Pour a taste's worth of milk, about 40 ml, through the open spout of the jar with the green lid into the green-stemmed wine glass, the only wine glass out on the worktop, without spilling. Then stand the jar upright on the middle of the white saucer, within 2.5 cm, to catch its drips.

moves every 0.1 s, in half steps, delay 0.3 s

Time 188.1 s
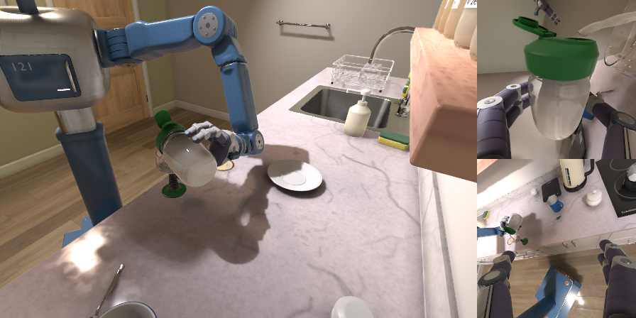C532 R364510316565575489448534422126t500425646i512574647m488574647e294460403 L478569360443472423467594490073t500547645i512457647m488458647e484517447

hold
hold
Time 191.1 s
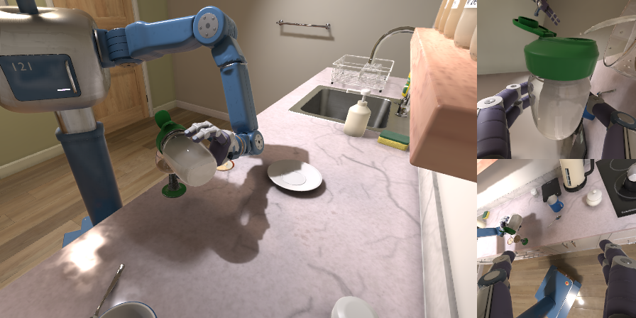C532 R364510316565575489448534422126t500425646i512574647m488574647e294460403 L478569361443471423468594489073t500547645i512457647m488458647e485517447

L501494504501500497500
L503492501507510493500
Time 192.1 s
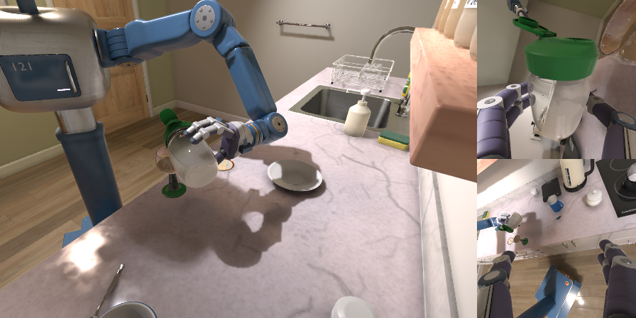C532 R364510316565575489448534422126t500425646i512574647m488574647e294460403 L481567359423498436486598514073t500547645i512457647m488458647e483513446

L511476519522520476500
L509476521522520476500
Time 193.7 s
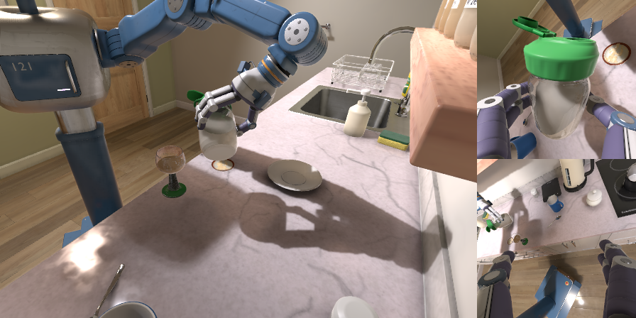C532 R364510316565575489448534422126t500425646i512574647m488574647e294460403 L493559374437578509573554542073t500547645i512457647m488458647e471502431

L506516542520526479500
L510516544521528481500
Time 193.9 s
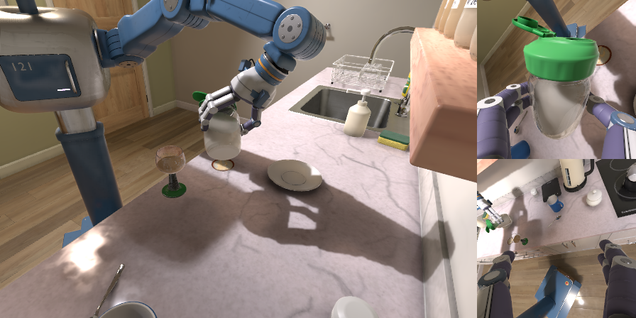C532 R364510316565575489448534422126t500425646i512574647m488574647e294460403 L495560376447583518581544538073t500547645i512457647m488458647e469501429

L510518544524528482500
L510516544525528483500
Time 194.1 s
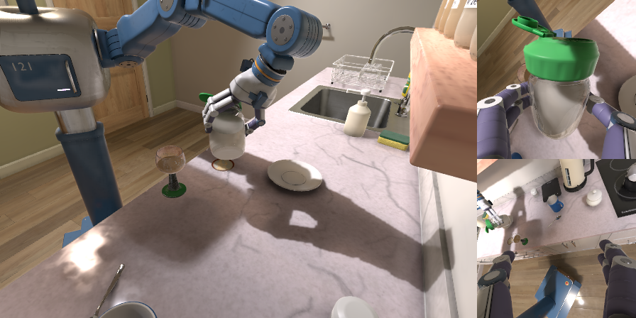C532 R364510316565575489448534422126t500425646i512574647m488574647e294460403 L498561379456586527588535532073t500547645i512457647m488458647e467501427

L513518544528528484500
L516518545529528486500
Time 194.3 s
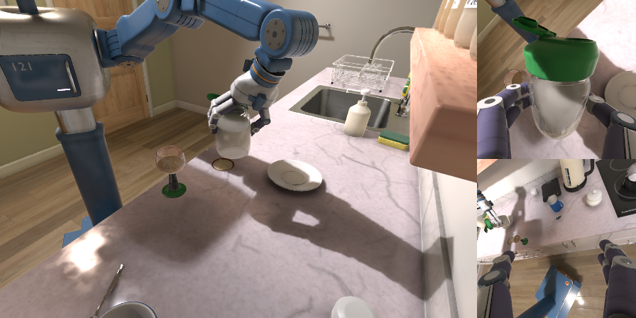C532 R364510316565575489448534422126t500425646i512574647m488574647e294460403 L501562381466587537593526525073t500547645i512457647m488458647e466501425

L516518545530528487500
L514518543531526489500
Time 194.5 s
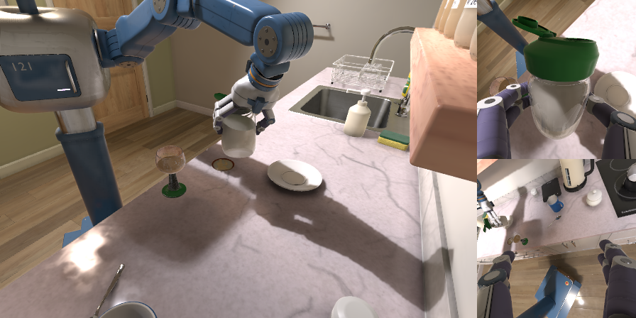C532 R364510316565575489448534422126t500425646i512574647m488574647e294460403 L504563383474586544596519519073t500547645i512457647m488458647e464501424

L514518543534526489500
L513518544535526491500
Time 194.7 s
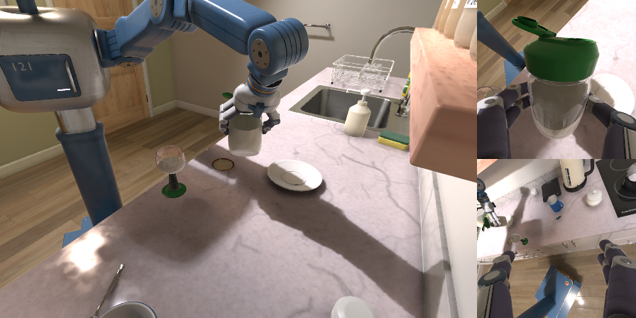C532 R364510316565575489448534422126t500425646i512574647m488574647e294460403 L509564386487582556599510509073t500547645i512457647m488458647e463503421

L513518544536524493500
L510518544536522493500
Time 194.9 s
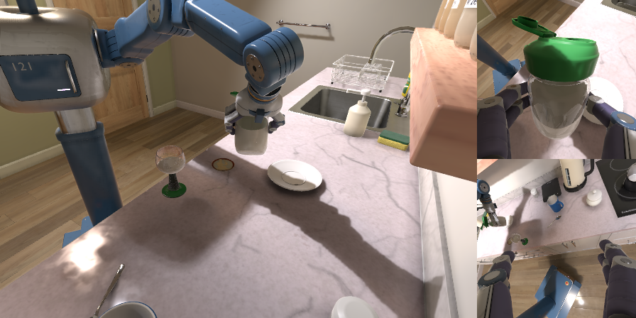C532 R364510316565575489448534422126t500425646i512574647m488574647e294460403 L512565388497577564600504500073t500547645i512457647m488458647e462505419

L510518544539522493500
L509516539537522494500
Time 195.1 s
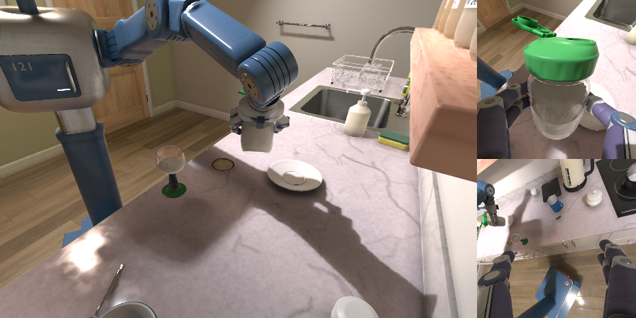C532 R364510316565575489448534422126t500425646i512574647m488574647e294460403 L516566391506569572600500491073t500547645i512457647m488458647e462508417

L507516536538522496500
L507518532537526494500
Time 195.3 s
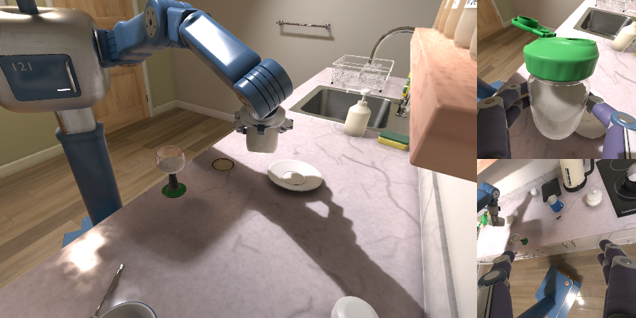C532 R364510316565575489448534422126t500425646i512574647m488574647e294460403 L520567393514561578599498484073t500547645i512457647m488458647e461511415

L506518527533526495500
L509518521528528496500
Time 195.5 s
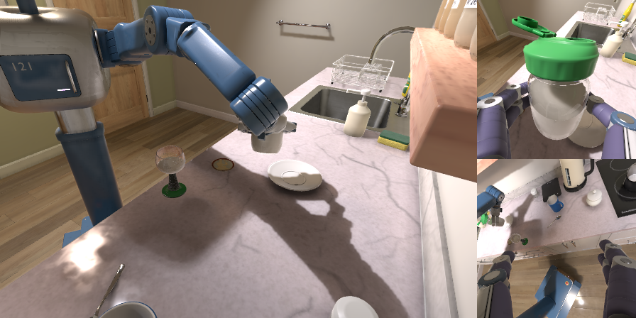C532 R364510316565575489448534422126t500425646i512574647m488574647e294460403 L523567394522550583597497476073t500547645i512457647m488458647e461515413

L511520517525528498500
L513520513521528498500t500468495i500525495m500525495
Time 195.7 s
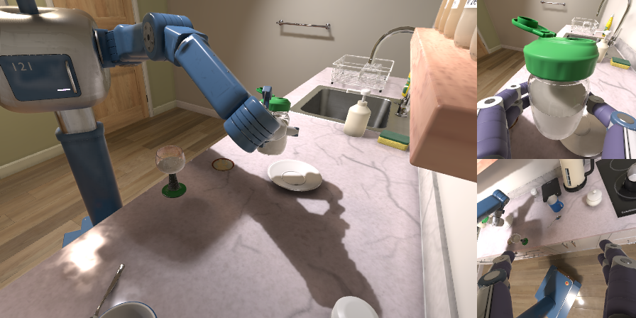C532 R364510316565575489448534422126t500425646i512574647m488574647e294460403 L526569395531540586594497467073t500547645i512457647m488458647e460518412

L517522511516528499500
L518522509511528498500
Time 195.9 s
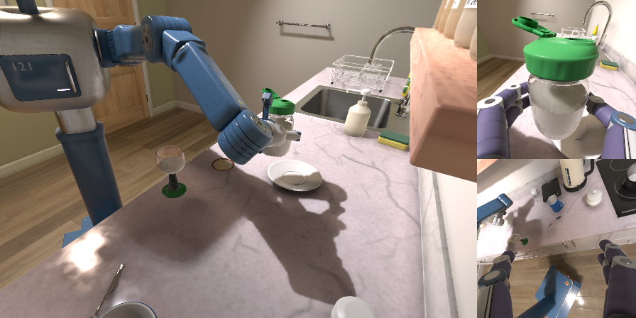C532 R364510316565575489448534422126t500425646i512574647m488574647e294460403 L528570395541532586591498458073t500547645i512457647m488458647e459519411

L517520508508526497500
L517516508504524499500
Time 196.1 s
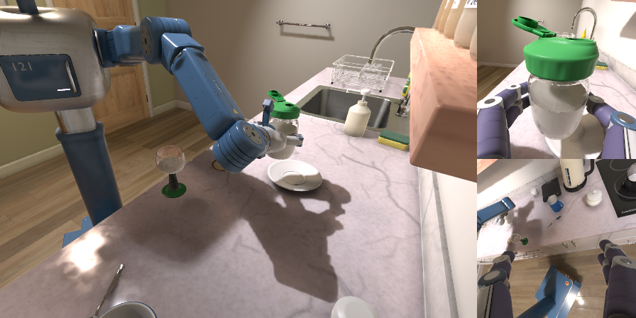C532 R364510316565575489448534422126t500425646i512574647m488574647e294460403 L531571394549527583586499449073t500547645i512457647m488457647e459520410

L516516509503522501500
L514514507502520499500
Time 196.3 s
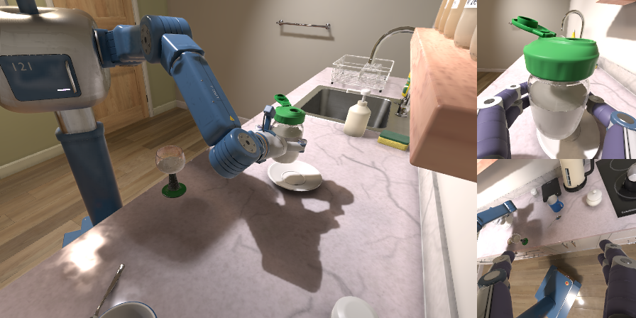C532 R364510316565575489448534422126t500425646i512574647m488574647e294460403 L535574393558524578580499441073t500547645i512457647m488457647e459519410

L513512506501518497500
L513512508499518498500
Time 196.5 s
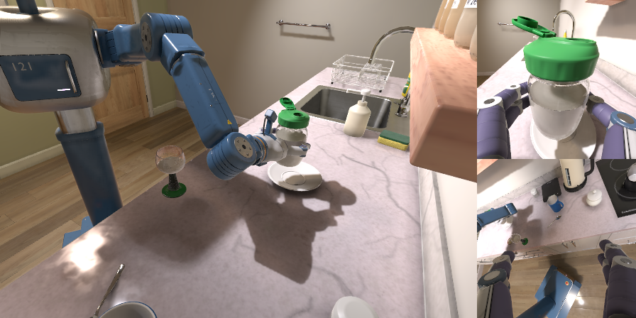C532 R364510316565575489448534422126t500425646i512574647m488574647e294460403 L537576393564523573575500434073t500547645i512457647m488458647e459518411

L509512511499516498500
L506512513500514500500
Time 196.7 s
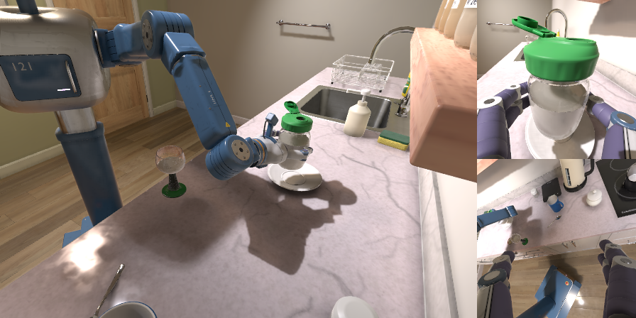C532 R364510316565575489448534422126t500425646i512574647m488574647e294460403 L539578392570522568570500429073t500547645i512457646m488457647e460517412

L505512511500514500500
L502510511498512501500
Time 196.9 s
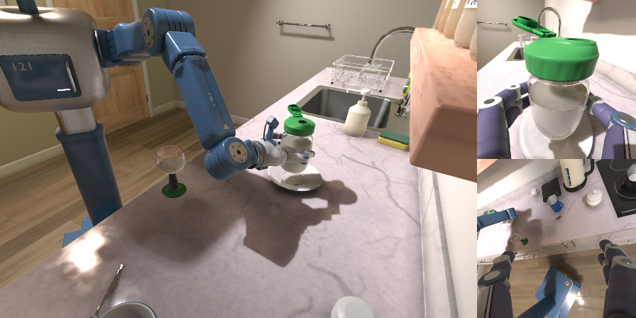C532 R364510316565575489448534422126t500425646i512574647m488574647e294460403 L541580392574522564565500424073t500547645i512457646m488457646e460516412

L499506510498508501500
L499502510500506500500
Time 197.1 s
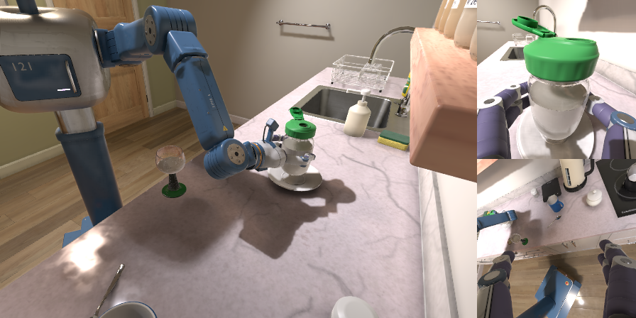C532 R364510316565575489448534422126t500425646i512574647m488574647e294460403 L542582393577522560561500421073t500547645i512457646m488457646e461515413

L499500510
L498496508499502498500
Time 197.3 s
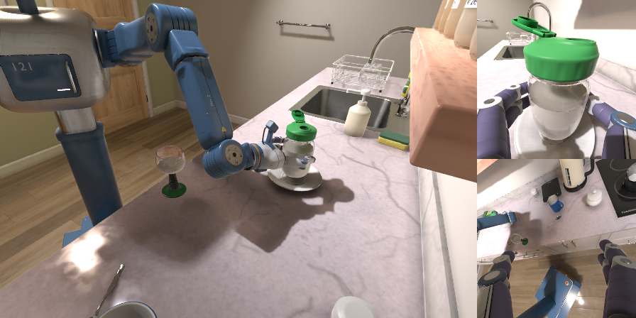C532 R364510316565575489448534422126t500425646i512574647m488574647e294460403 L543584393580523556558500418073t500547645i512457646m488457646e461514414

hold
hold
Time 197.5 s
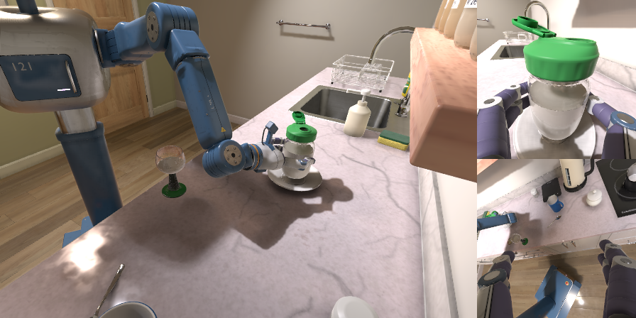C532 R364510316565575489448534422126t500425646i512574647m488574647e294460403 L543585393581523554556500417073t500547645i512457646m488457647e462514415

hold
hold
